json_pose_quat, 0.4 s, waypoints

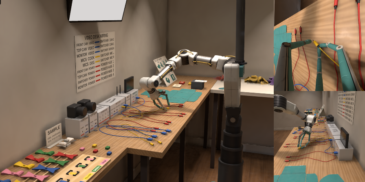R 519 -207 18, -35 -54 -76, 42 64 -65, 22, tips 0 -40 199, 6 3 199, -6 3 200. Base. Camera -155 2176 717, 35 -91 -22, -93 -36 0
{"arm": {"position": [0.519, -0.207, 0.018], "rotation": [0.098, -0.268, -0.900, 0.330], "gripper": 0.022, "thumb": [0.000, -0.040, 0.199], "index": [0.006, 0.003, 0.199], "middle": [-0.006, 0.003, 0.200]}, "base": [0.000, 0.000, 0.000]}

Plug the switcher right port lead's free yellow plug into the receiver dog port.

{"arm": {"rotation": [0.098, -0.267, -0.900, 0.329], "gripper": 0.018, "thumb": [0.000, -0.035, 0.200], "index": [0.005, 0.003, 0.199], "middle": [-0.005, 0.003, 0.199]}}
